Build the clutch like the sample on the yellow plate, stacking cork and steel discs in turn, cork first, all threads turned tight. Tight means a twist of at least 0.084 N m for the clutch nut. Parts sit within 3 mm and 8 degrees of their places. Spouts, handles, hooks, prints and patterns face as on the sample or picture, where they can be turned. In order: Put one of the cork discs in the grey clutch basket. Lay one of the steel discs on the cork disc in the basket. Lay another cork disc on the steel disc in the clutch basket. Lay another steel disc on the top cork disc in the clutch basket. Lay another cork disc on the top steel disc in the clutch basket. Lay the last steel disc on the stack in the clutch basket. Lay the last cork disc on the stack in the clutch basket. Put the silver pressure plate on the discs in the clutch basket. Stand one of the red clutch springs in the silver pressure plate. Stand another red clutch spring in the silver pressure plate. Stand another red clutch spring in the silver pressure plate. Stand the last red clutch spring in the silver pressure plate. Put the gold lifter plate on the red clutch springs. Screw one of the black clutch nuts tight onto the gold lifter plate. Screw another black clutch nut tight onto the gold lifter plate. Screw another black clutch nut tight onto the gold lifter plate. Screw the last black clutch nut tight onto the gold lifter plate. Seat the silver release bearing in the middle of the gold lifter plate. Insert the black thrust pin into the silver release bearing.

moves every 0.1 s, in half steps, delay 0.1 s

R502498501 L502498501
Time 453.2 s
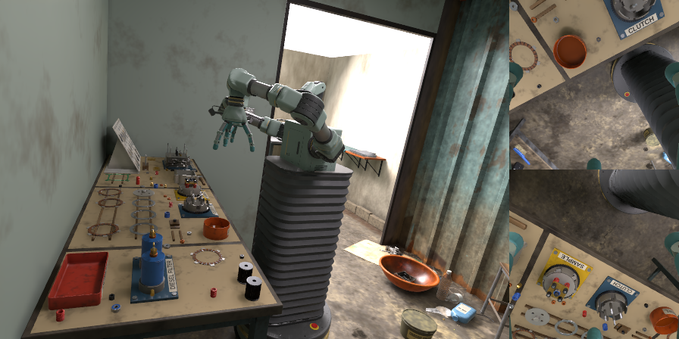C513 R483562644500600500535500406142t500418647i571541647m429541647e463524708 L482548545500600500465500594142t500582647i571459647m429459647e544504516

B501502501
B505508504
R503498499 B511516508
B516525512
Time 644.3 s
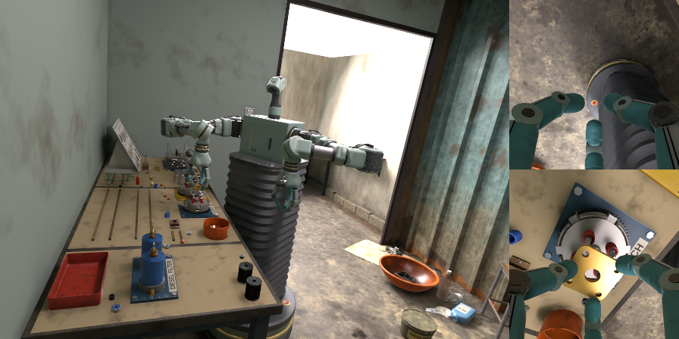C513 R449602577500600501595500532046t500473646i530515647m471515647e403550629 L541601538500600500401500486024t500520647i517490646m482490647e611543535

hold
hold
hold
hold
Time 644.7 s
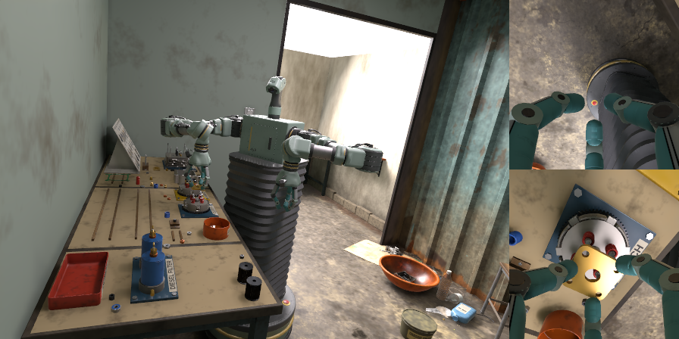C513 R449602578500600501595500532046t500473646i530515647m471515647e403550629 L540601538500600500401500486024t500520647i517490646m482490647e611543535

R501494503
hold
R501504503497498501500
R501518503
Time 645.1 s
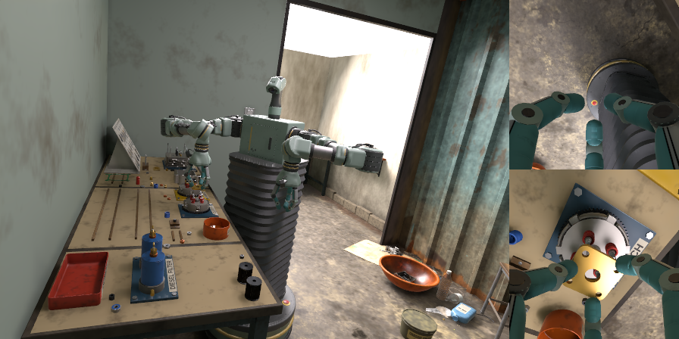C513 R449601577500600501595500532046t500473646i530515647m471515647e403550629 L541601538500600500401500486024t500520647i517490646m482490647e611543535

R501526503
R499526502
hold
hold
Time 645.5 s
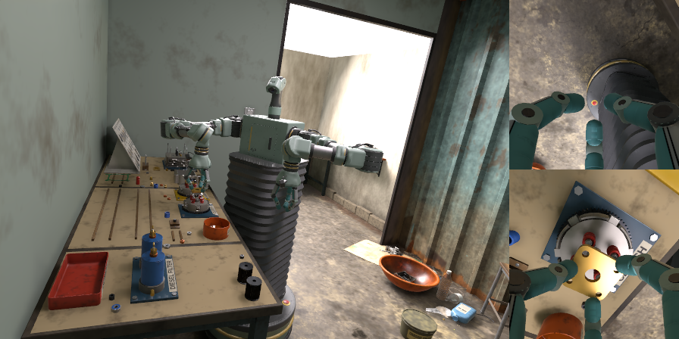C513 R449606577500600500595500533046t500473646i530515647m471515647e403553630 L541601538500600500401500486024t500520647i517490646m482490647e611543535

hold
R500498504
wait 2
R501498503
R502500504501500498500
R502502504
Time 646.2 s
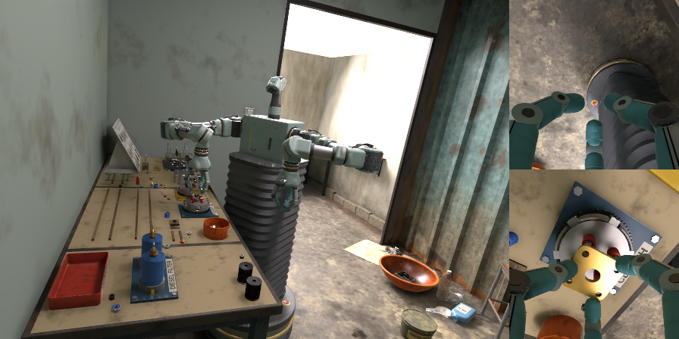C513 R449606577500600500595500533046t500473646i530515647m471515647e403553630 L541601538500600500401500486024t500520647i517490646m482490647e611543535

R501506505
R500508504498500499500
R500510504
R501512503
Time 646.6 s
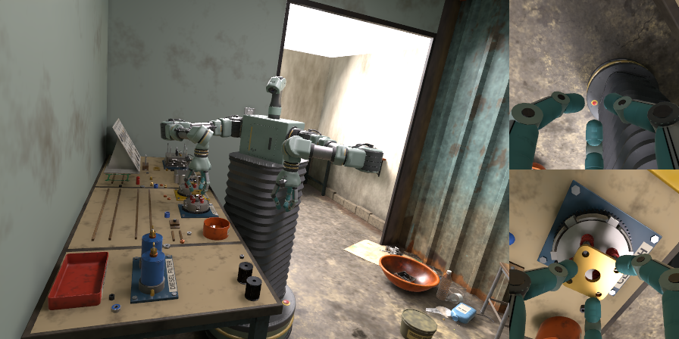C513 R449608578501600500595499533046t500473646i530515647m471515647e402554630 L541601538500600500401500486024t500520647i517490646m482490647e611543535

R501512503
R501512503
R499512502
R499512502
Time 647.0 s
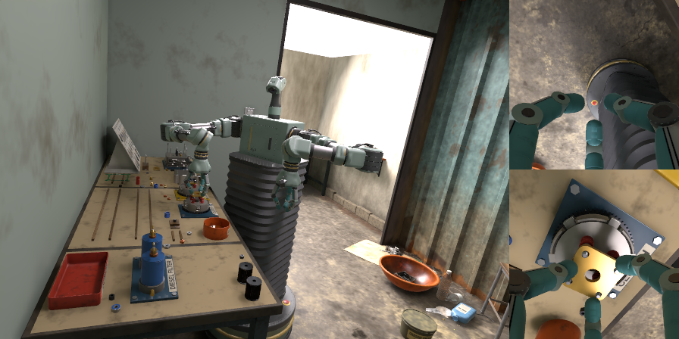C513 R449610578501600500595499533046t500473646i530515647m471515647e403556630 L541601538500600500401500486024t500520647i517490646m482490647e611543535

R499512502
R500512504
R500510504
R500508504
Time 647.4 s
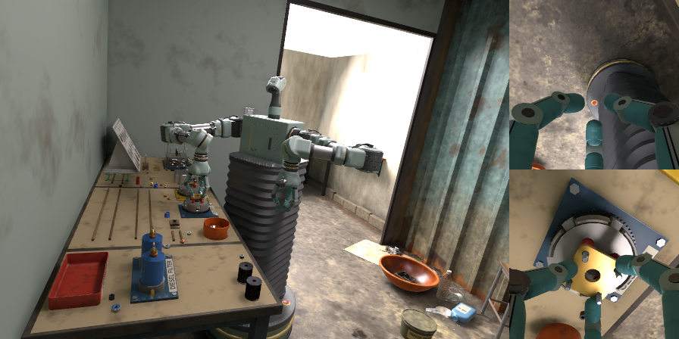C513 R449612578501600500595500533046t500473646i530515647m471515647e403557631 L541601538500600500401500486024t500520647i517490646m482490647e611543535

R501498503
hold
hold
hold
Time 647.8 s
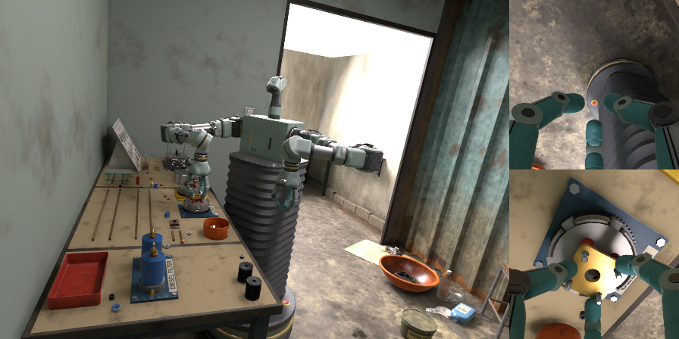C513 R449612578501600500595499533046t500473646i530515647m471515647e403557630 L540601538500600500401500486024t500520647i517490646m482490647e611543535

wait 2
R500498504t500509497i483492494m517492494 L497500498500496500500
Rt500503498i489496496m510496496 L490502490500490500500
Rt500495500i497500499m502501499 L479508476500480500500
R498496503t500492500i501502499m499503499 L471514463500470500500
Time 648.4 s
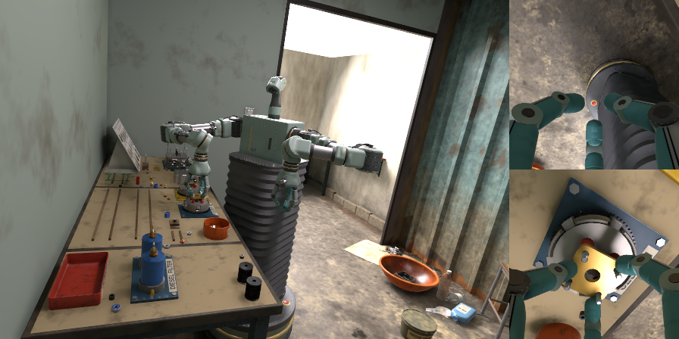C513 R449612578501600500595500533046t500472646i529515647m471514647e403557631 L540601537500600500401500484024t500520647i517490646m482490647e610543534

R498488503t500492501i501503500 L462520450500462500500
R499474502t500496501i501503500m499503500 L455524442500454500500
R500450504i501501500 L451526437500450500500
R498426508500502500500t500504500i496498500m504498500 L448526433498448499500
